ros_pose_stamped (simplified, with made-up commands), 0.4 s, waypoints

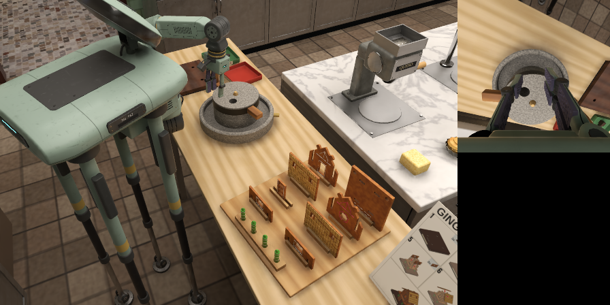R 449 -42 213, -6 6 -100, 6 100 6, 41. Base. Camera -392 -930 1045, 51 51 -69, 67 -74 -5
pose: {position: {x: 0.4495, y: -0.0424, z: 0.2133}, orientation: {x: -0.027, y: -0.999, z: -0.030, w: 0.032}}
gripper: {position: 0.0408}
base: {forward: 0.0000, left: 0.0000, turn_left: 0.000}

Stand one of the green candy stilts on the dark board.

pose: {position: {x: 0.3740, y: -0.1739, z: 0.1989}, orientation: {x: -0.059, y: -0.997, z: -0.034, w: 0.037}}
gripper: {position: 0.0396}
base: {forward: -0.0001, left: 0.0001, turn_left: 0.000}
